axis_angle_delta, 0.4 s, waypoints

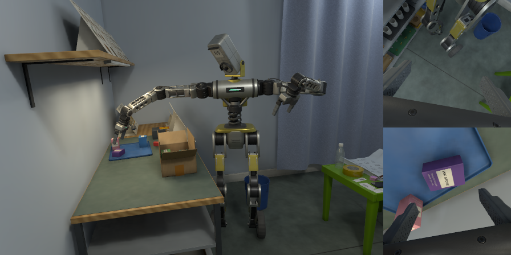R 274 -773 111, -3 -41 -91, 100 -7 0, 98. L 323 255 275, -40 -31 -87, -61 79 0, 110. Base. Camera 1805 -36 556, -96 -15 -23, -14 99 -6

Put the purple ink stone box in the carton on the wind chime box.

right position: 0.1 0.0 -7.8; rotation: -0.02 -0.14 -0.99 0.5
left position: 0.0 0.0 0.0
base: 0.0 0.0 0.0
